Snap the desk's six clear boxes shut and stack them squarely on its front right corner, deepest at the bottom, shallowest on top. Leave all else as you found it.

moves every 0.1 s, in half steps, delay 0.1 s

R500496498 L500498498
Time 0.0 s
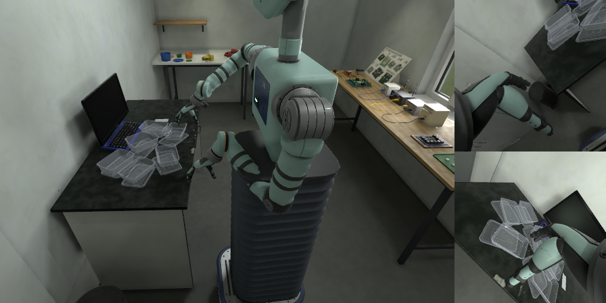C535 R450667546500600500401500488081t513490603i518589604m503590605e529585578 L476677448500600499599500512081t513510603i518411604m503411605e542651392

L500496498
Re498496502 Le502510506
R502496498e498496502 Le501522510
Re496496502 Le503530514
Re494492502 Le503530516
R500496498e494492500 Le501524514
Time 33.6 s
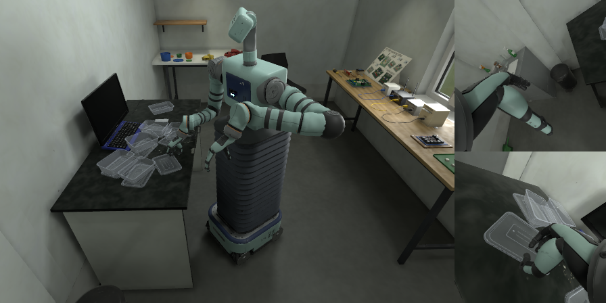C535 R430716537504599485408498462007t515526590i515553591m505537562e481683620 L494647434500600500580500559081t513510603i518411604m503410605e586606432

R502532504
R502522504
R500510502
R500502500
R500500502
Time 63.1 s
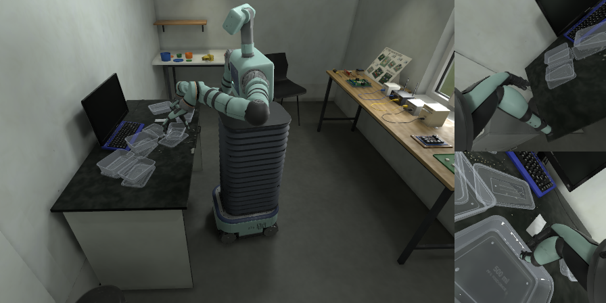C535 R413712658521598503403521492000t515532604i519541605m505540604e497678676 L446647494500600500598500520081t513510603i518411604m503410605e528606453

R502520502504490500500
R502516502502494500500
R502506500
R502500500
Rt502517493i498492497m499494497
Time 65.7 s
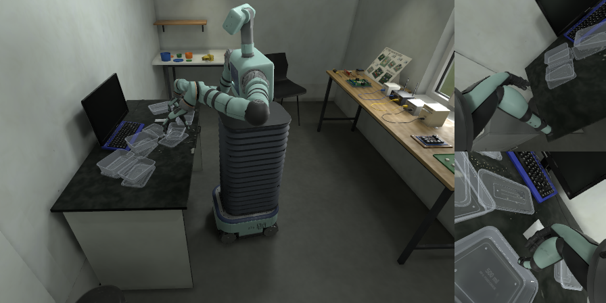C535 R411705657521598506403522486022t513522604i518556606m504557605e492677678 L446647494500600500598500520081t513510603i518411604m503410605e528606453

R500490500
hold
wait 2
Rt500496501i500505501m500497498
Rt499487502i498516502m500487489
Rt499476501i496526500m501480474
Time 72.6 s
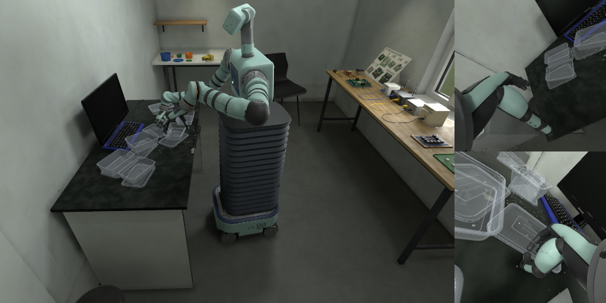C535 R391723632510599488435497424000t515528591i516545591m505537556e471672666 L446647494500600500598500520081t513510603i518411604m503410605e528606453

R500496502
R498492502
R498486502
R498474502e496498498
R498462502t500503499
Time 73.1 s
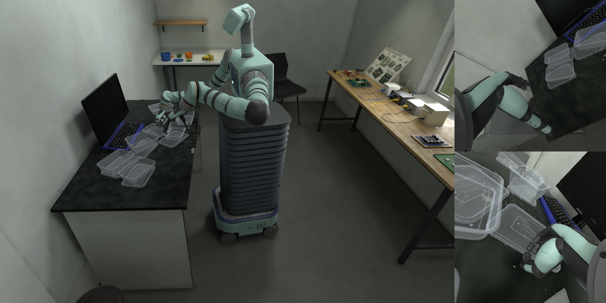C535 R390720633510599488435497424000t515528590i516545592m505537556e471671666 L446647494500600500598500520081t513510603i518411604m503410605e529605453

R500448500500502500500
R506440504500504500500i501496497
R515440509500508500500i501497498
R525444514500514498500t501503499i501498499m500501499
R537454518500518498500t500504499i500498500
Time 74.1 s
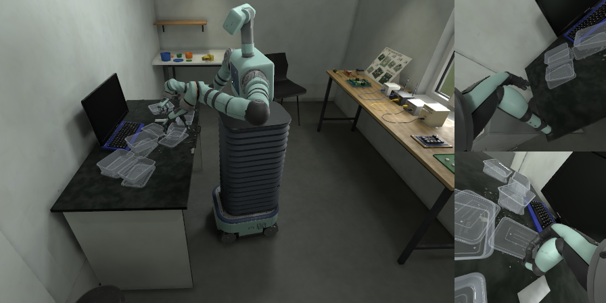C535 R397702636508599487424498435000t515533590i517541591m505538554e479672675 L446647494500600500598500520081t513510603i518411604m503410605e528606453

Rt500501500i499500500m500500499
Rt500497500i499506500m500499504
R502496502t501494500i499511500m500498505
Rt500493500i498511500m500499509
Ri499508501m500500506
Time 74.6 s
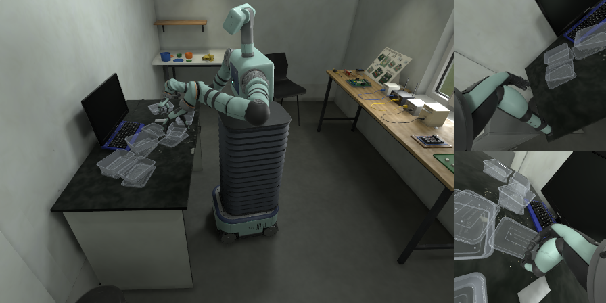C535 R397702636508599487424498435002t515528590i515550591m505536558e479672675 L446647494500600500598500520081t513510603i518411604m503410605e528605453

Rm500501505
Rt500499500m500500502
Rm500500501
hold
hold
R498504498500498502500
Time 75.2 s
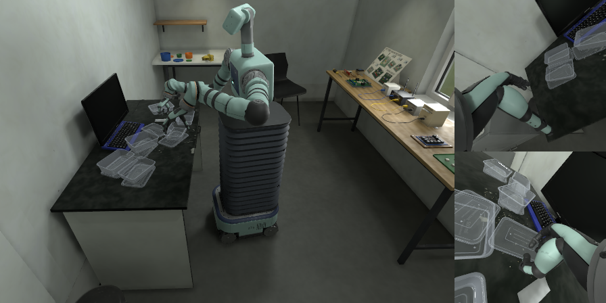C535 R397702636508599487424498435007t514525590i515554592m505536562e479672675 L446647494500600500598500520081t513510603i518411604m503410605e528605453

R492512494500494504500
R485520489498490504500
R481528487496488506500
R479530487496486508500
R481528487498486508500
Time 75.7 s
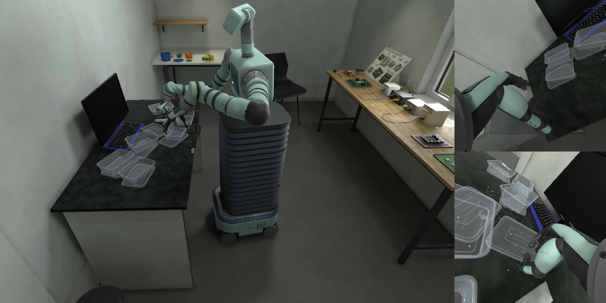C535 R393708633506599486430494429007t514525590i515554592m505536562e476672671 L446647494500600500598500520081t513510603i518411604m503410605e528606453

R487520489498490506500
R494512496498494502500
R498502500500498502500
hold
hold
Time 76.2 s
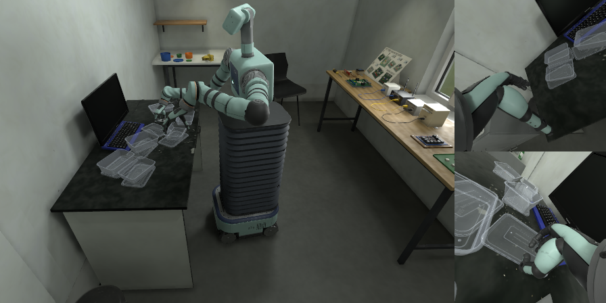C535 R390712632503599484436490424007t514525590i515554592m505536562e473672669 L446647494500600500598500520081t513510603i518411604m503410605e529605453

hold
hold
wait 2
R502508500
R502522500
R502532500
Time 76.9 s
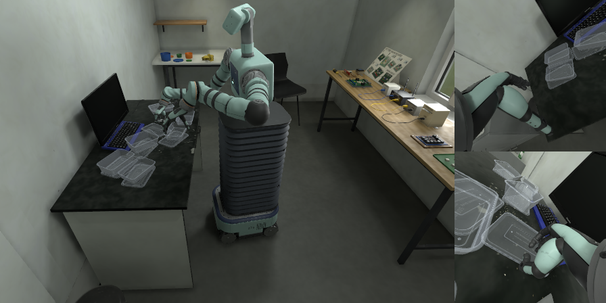C535 R390715631503599484435490424007t514525590i515554592m505536562e474672668 L446647494500600500598500520081t513510603i518411604m503410605e529605453

R502536500
R502530502
R502520502
R502512500
R500504500
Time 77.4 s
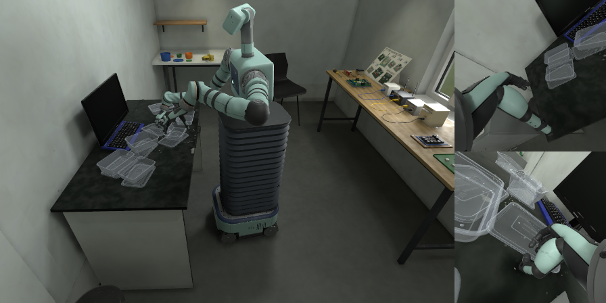C535 R390723631503599484435490424007t514525590i515553591m505536562e473673666 L446647494500600500598500520081t513510603i518411604m503410605e529605453

hold
hold
hold
Rt500505500i500496501
hold
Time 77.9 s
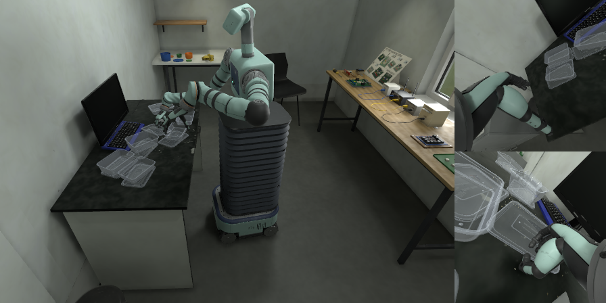C535 R390723631503599484436490424006t514526590i515552591m505536562e473673665 L446647494500600500598500520081t513510603i518411604m503410605e528606453

hold
Rt500498500i500496500
Ri500495500
hold
Ri500496501
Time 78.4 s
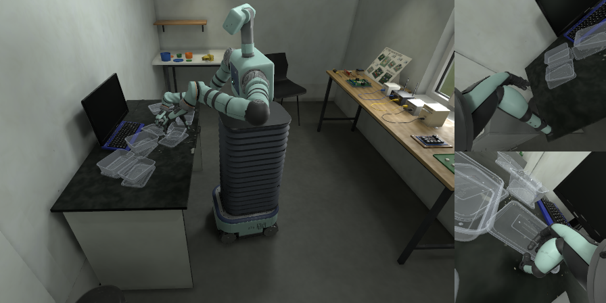C535 R390723631503599484435490424003t514526591i516546591m505536562e473673665 L446647494500600500598500520081t513510603i518411604m503410605e528606453

Rt500501500i500501501
R504500502t500504499i500499500m500500499
Rt501506498i501497498m500500497
Rt501506498
Ri501496498m500500497
Rm500500497
hold
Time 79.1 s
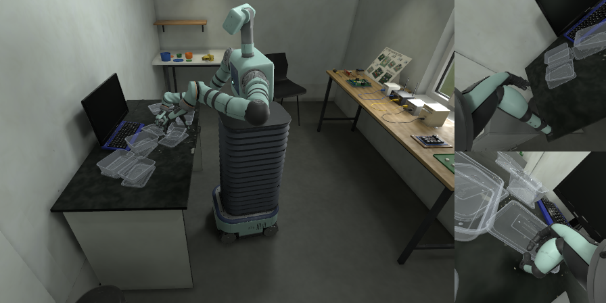C535 R390723632503599484435490424001t515527590i516545591m505536559e473673666 L446647494500600500598500520081t513510603i518411604m503410605e528606453

Rm500500497
Rt500506497i500494497
R504498500m500500497
R502496502t501507497i501494497
R500494504m500500498
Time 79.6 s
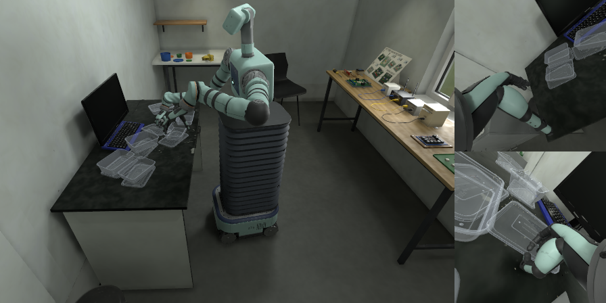C535 R390723632503599485436490424001t514527590i516545591m506536555e473673666 L446647494500600500598500520081t513510603i518411604m503410605e528606453

R500490504m500501498
R498486508
R495480512
R495476514
R495470516
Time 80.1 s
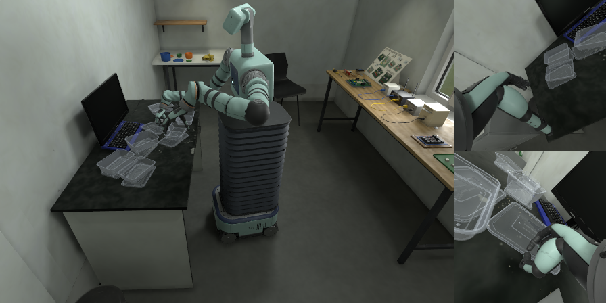C535 R389719634503599485435490424001t515528590i516545592m506537553e472672667 L446647494500600500598500520081t513510603i518411604m503410605e529605453

R493460516
R495450516
R499438514
R507432512500504500500e503494518
R515434511500508500500
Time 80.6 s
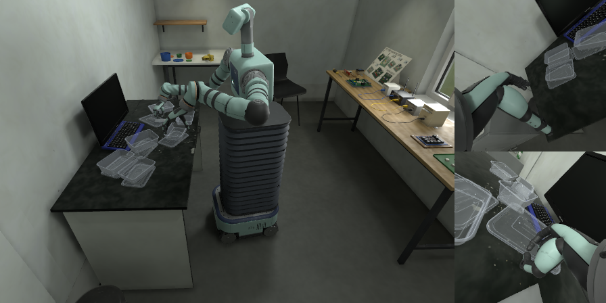C535 R388705638503599485434490425001t515528590i516545592m506537553e472669673 L446647494500600500598500520081t513510603i518411604m503410605e529605453

R525442514500514498500
R535450514500518498500
R547464517500522498500
R557480522500528496500
R563490524500532496500e565518520
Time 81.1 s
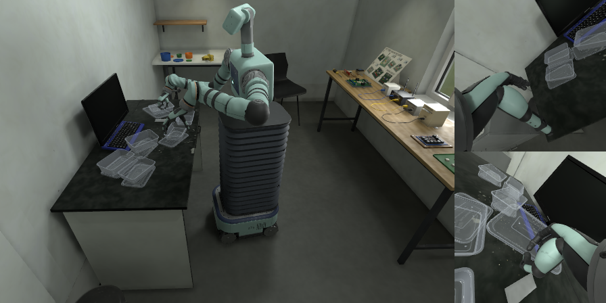C535 R399693642501599485421492440001t515528590i516545592m506537553e483671682 L446647494500600500598500520081t513510603i518411604m503410605e529605453

R565494524500534496500e569520512
R567496524502534494500e569516510
R567498524502532494500e568514508
R565498524500534496500
R567498524500534496500
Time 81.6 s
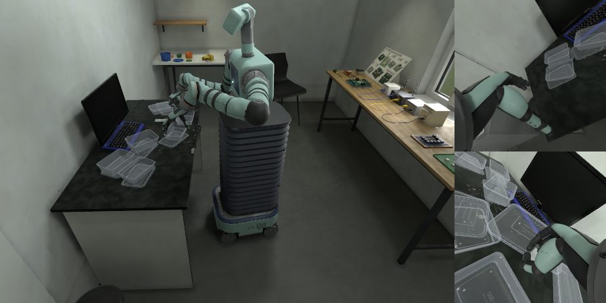C535 R417693649500599486405496469001t515528590i516545592m506537553e504676684 L446647494500600500598500520081t513510603i518411604m503410605e528606453

R567498524500534494500
R566500526500534494500
R563506524500532496500e569510480
R557516522500530496500e568510472
R549526517500524494500t500506498i501493496e562506472
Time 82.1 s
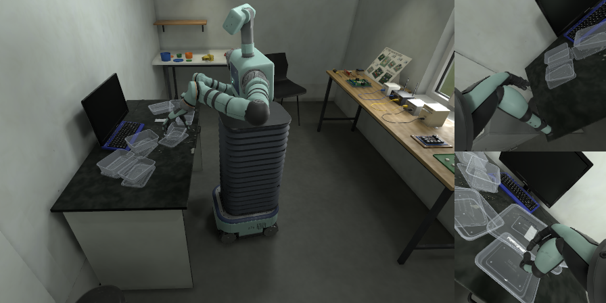C535 R434694655499599486400499501001t515528590i516545592m506537553e524678680 L446647494500600500598500520081t513510603i518411604m503410605e528606453

R541532515500520496500
R529536512500514498500
R520536507500508498500
R512530505500506498500t501507497
R504522502i501497499
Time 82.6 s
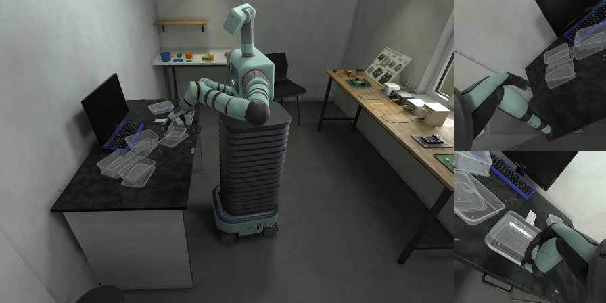C535 R441704658500599486401502513000t515531589i517541589m506537553e535678675 L446647494500600500598500520081t513510603i518411604m503410605e528606453

R502514502
Ri501496498
Rt501505498
hold
Rt501504499i498498499m500500501
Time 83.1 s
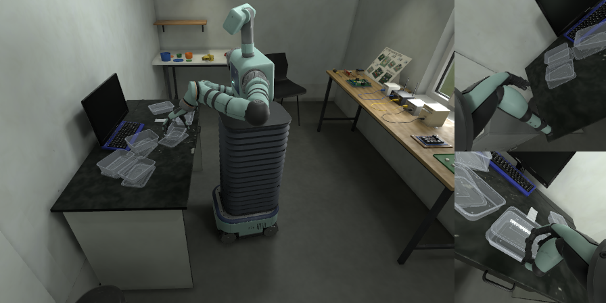C535 R441706658500599486401502513000t515533589i519540590m506537553e535678674 L446647494500600500598500520081t513510603i518411604m503410605e528606453

Rt500499500i497504501m500500505
Rt500493501i497511502
Rt500492501i498513501m500498507
Rt500494501i498510501m500499506
hold
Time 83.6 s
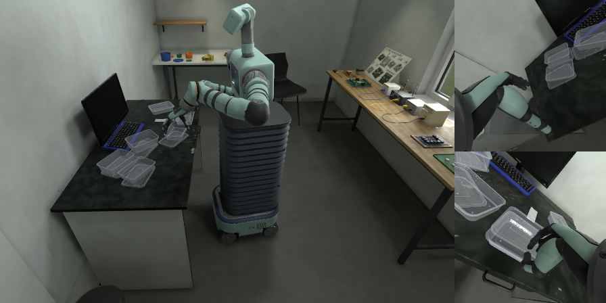C535 R441706658500599486401502513005t515526590i516552591m506536560e535678674 L446647494500600500598500520081t513510603i518411604m503410605e528606453

hold
hold
hold
R496504502500500502500
R488512501500498504500
R480522503498496506500
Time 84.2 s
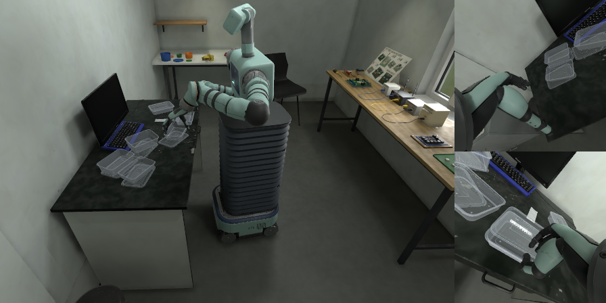C535 R440707658499599486401501513007t514525591i515554592m506536562e535678674 L446647494500600500598500520081t513510603i518411604m503410605e528606453

R476528502498498506500
R484526503498498504500
R492520501
R498510500500500502500
R502504500
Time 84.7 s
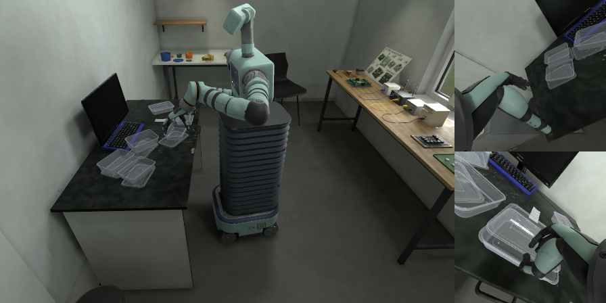C535 R436714658496599485401498511007t514525591i515553591m506536562e533679674 L446647494500600500598500520081t513510603i518411604m503410605e528606453

hold
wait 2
Rt500505500i500496501
hold
Rt500505500i500496501
Rt500499500i500496501
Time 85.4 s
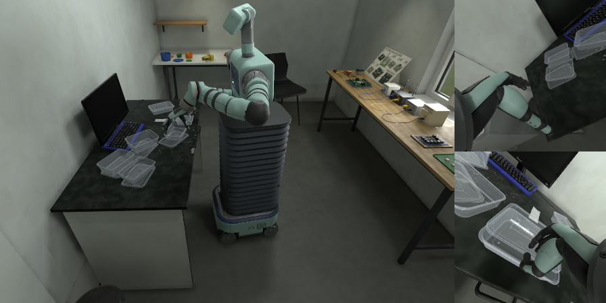C535 R436714658496599485401497511003t514528591i515550591m506536562e533679674 L446647494500600500598500520081t513510603i518411604m503410605e528606453

Ri500496501
Ri500496501
Ri500496501
Ri500496500
Rt500503499i500500499
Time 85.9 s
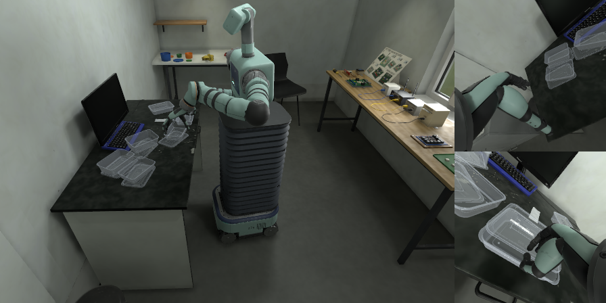C535 R436714658496599485401497511001t514527591i516545591m506536562e533679674 L446647494500600500598500520081t513510603i518411604m503410605e528606453

Rt501506498i500499499m500500498
Rm500500497
Ri500498500
Rm500500497
Rm500500497
hold
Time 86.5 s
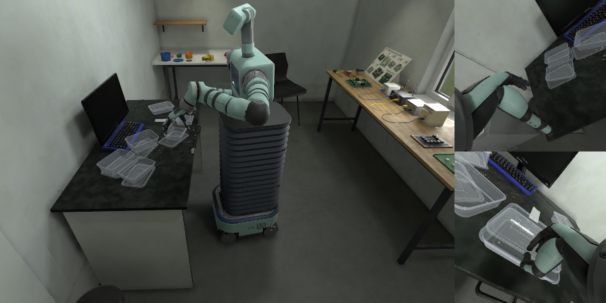C535 R436714658496599485401497511000t514528591i516544591m506536558e533679674 L446647494500600500598500520081t513510603i518411604m503410605e528606453

Rm500500498
Rm500501499
R500494500
R500488500
R504482502i501496498
R510478503500500498500
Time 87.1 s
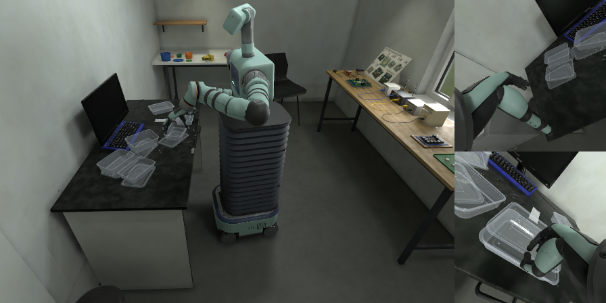C535 R436713658496599485401498511000t515529591i516545592m506537556e533678674 L446647494500600500598500520081t513510603i518411604m503410605e528606453

R514474501500502498500t500503499i501497498
R516474499502502498500
R516476499502502496500
R516480501500502496500
R514486501
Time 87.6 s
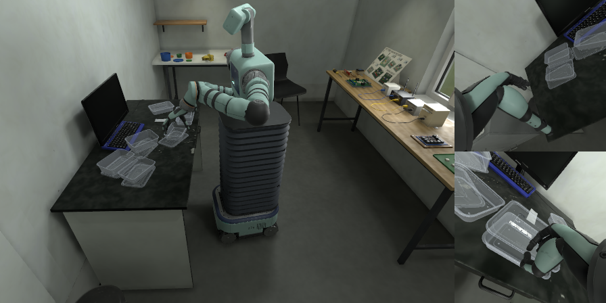C535 R439707658498599486401500513000t515529591i516545592m506537556e535678675 L446647494500600500598500520081t513510603i518411604m503410605e528606453

R512492501500500498500
R508498500
R504498500500500498500
hold
hold
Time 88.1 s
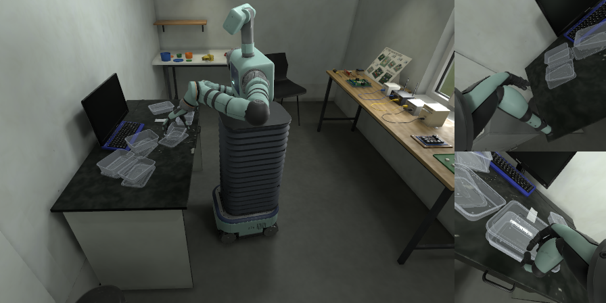C535 R442706658500599486401502513000t515529591i516545592m506537556e535678675 L446647494500600500598500520081t513510603i518411604m503410605e528606453

hold
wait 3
R502504502
R500512502500502498500
R500520502502502498500
R500526502502502498500
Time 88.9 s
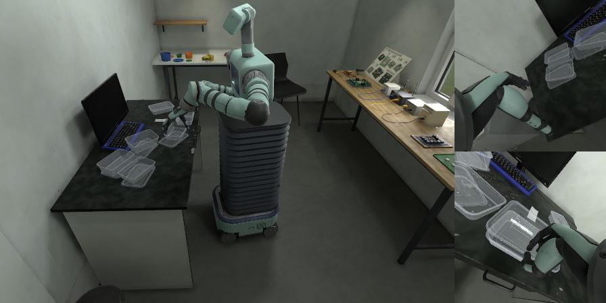C535 R441708658501599486401503514000t515529591i516545592m506537556e535678674 L446647494500600500598500520081t513510603i518411604m503410605e528606453

R500524500
R502518500502500498500
R502512502
R502506502
R502502502
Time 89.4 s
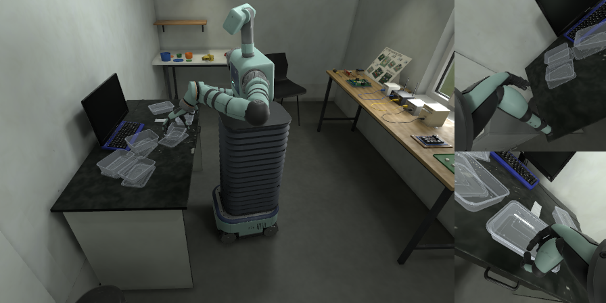C535 R441714658502599488401504514000t515529591i516545592m506537556e535678673 L446647494500600500598500520081t513510603i518411604m503410605e528606453

hold
hold
Rt499494503i500499500
R500498500t497494504i500499500
Ri500501500
Rt497495503i500501500
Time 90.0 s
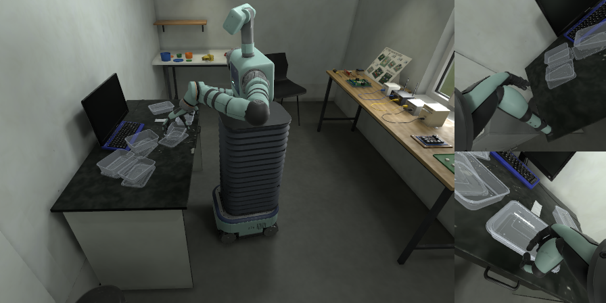C535 R441714658502599488401504514004t513525593i516544592m506537556e535678673 L446647494500600500598500520081t513510603i518411604m503410605e528606453

Rt498496503
hold
Rt498497503
Rt498496502
Rt499497502
hold
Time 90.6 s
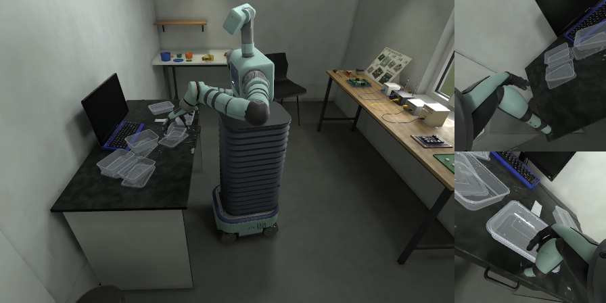C535 R441714658502599488401504514012t510516599i516545592m506537556e535678673 L446647494500600500598500520081t513510603i518411604m503410605e528606453

Rt500498501
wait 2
R502498502500500508500t500499501
R504498502501500516500
R504498500501498524500
R504498500500498530500
R504498500502498526500
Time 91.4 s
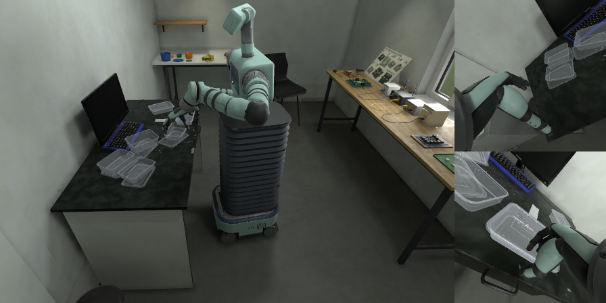C535 R441714658489599488401490513014t509515600i516545592m506537556e543676671 L446647494500600500598500520081t513510603i518411604m503410605e528606453

R502494500503498518500t499499501
R498488502
R496482502
R498474500500500496500t499499500
R500466500501498490500t499499500
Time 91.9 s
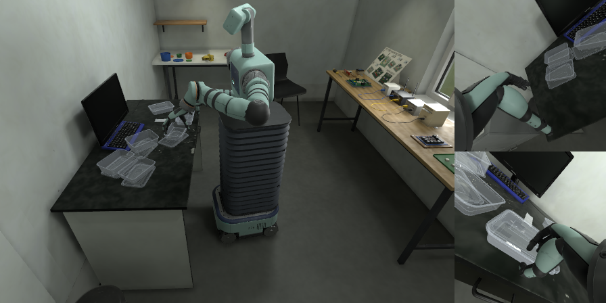C535 R440711658478597489403480512015t509514601i516545592m506537556e545675671 L446647494500600500598500520081t513510603i518411604m503410605e528606453

R498470500503494480500t499498501
R494478498506492472500t499498501
R494482498508492468500t499498501
R494484498508492466500t499498501
R494482498508490466500
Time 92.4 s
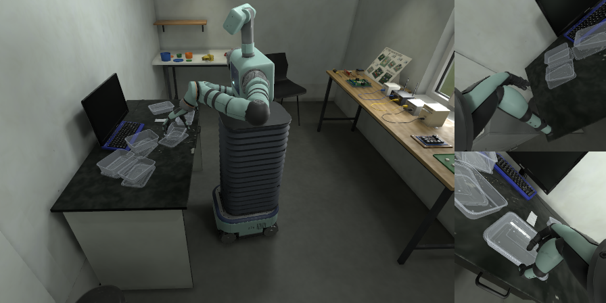C535 R440705657505600494400505505017t507511602i516545592m506537556e530678677 L446647494500600500598500520081t513510603i518411604m503410605e528606453

R494482498508490468500t499498500
R496486500506494472500t499499500
R498490500503496480500t499499500
R500492500503498490500
hold
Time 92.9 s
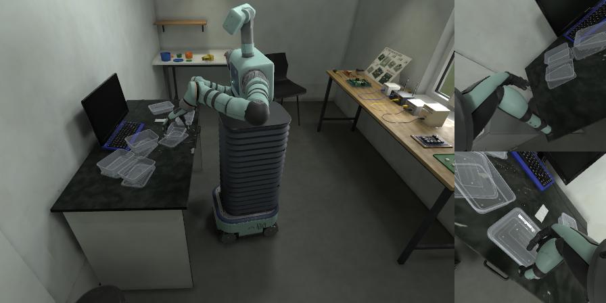C535 R439702657525597499403525500019t506510602i516545592m506537556e516679679 L446647494500600500598500520081t513510603i518411604m503410605e528606453

hold
hold
hold
Rt500498501i499505505m500499503
Rt502493502i499518513m499501520
Rt503486502i500534514m498515540
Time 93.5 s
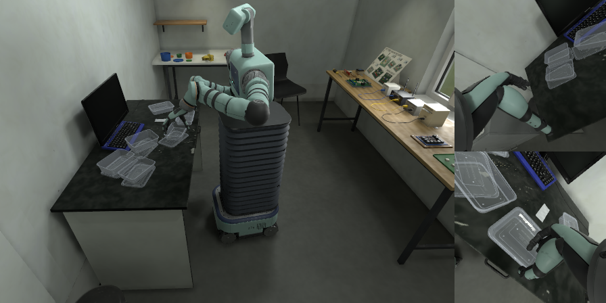C535 R439702657526597500403526500024t506507603i515551597m506536561e516679679 L446647494500600500598500520081t513510603i518411604m503410605e528606453

Rt506485501i502535508m498543545
Rt504488499i503524501m499547531
Rt504492499
Ri501506498m500516501
Rm500511499
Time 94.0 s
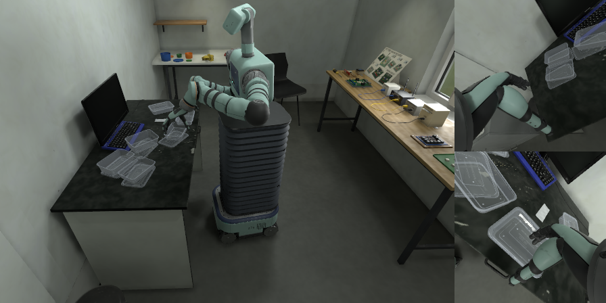C535 R439702657526597500403526500081t512490603i518586605m504582606e516679679 L446647494500600500598500520081t513510603i518411604m503410605e528606453

hold
hold
R502514500
R502530500
R502528500
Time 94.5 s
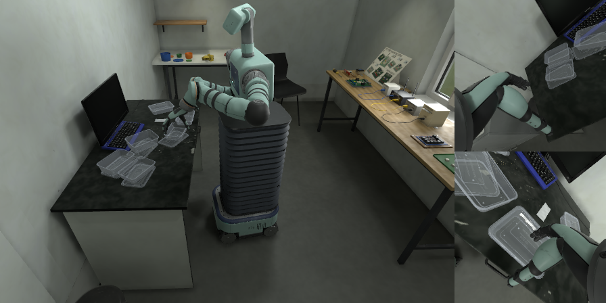C535 R439706657526597500403526500081t513489603i518589604m504590605e517679679 L446647494500600500598500520081t513510603i518411604m503410605e528606453

R502524500
R502520502
R504524502
R504524502
R502520502m500501502
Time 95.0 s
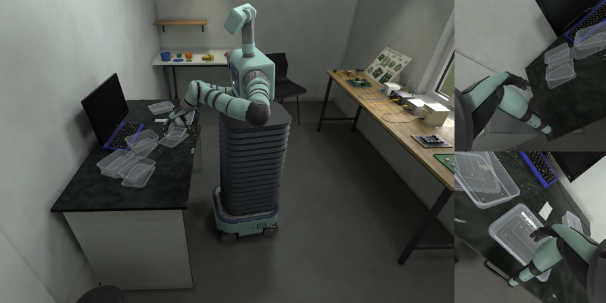C535 R439709657522597501403522501081t513489603i518589604m503588603e519679678 L447647494500600500598500520081t513510603i518411604m503410605e528606453

R502510502m500500502
R504498502m500501503
R502482502m501502502e486504495
R502470502m501502502
R502474502m500501500
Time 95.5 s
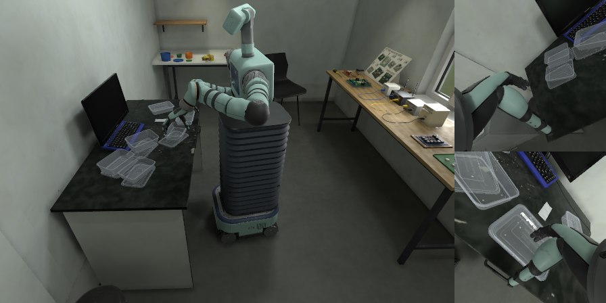C535 R439705657525597500403525500081t513489603i518589604m504590606e518679678 L446647494500600500598500520081t513510603i518411604m503410605e528606453

hold
R502496500m500499499
hold
hold
hold
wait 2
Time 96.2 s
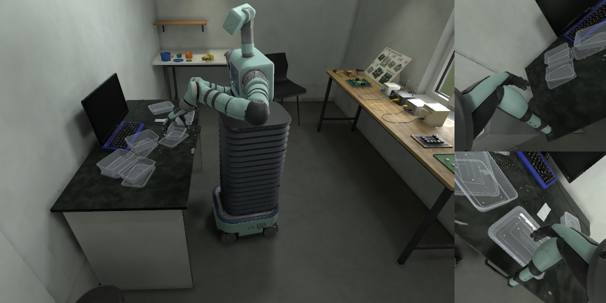C535 R439704657526597500403526500081t513489603i518589604m504589605e517679678 L446647494500600500598500520081t513510603i518411604m503410605e528606453

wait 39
R496492494t500509501i500492501m500496500
R489488483t500514501i500487501m500491500
R476488466500502502500t500516501i500484501m500488500
R463488448500504502500t500514500i500486500m500488500
R450488433500506502500t500513500i500487500m500488500
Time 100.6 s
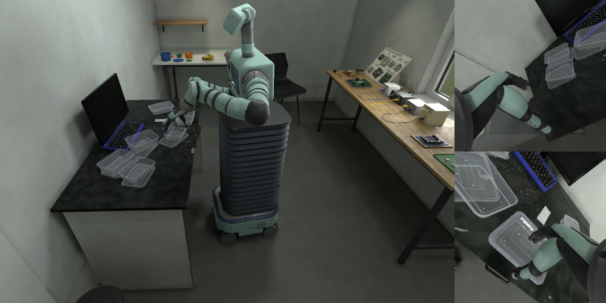C535 R435703651525597500403525501062t513503604i518575605m504580605e509681673 L446647494500600500598500520081t513510603i518411604m503410605e528606453

R441492420500508504500t500513500i500487500m500488500
R439494414500508506500t500511500i500493500m500488500
R439496414500506506500t500504500i500495500m500488500
R439500416502506504500t500503500i500497500m500495500
R439504418502506504500t500502500m500495500
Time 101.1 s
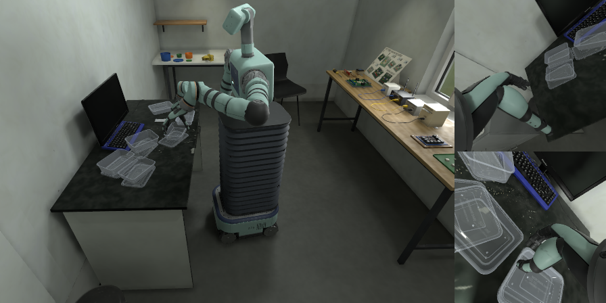C535 R418702629523597499403523508032t513517604i518561605m504562605e489682657 L446647494500600500598500520081t513510603i518411604m503410605e528606453

R447504425500506506500t501509498i500494499m500498499e436480472
R456504439t500501500i500499500m500498500e445478489
R468504460498504504500t500506499i500495499m500498499e463484488
R483502477t501516495i500489497m500493498
R495500492t500498501i500502501m500500501
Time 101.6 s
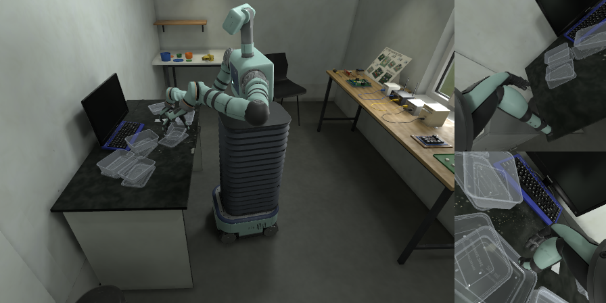C535 R405704612520598498403520513022t513523604i518556605m504559605e477678650 L446647494500600500598500520081t513510603i518411604m503410605e529605453

R500498500i500505501
R502498502500500500500
hold
hold
hold
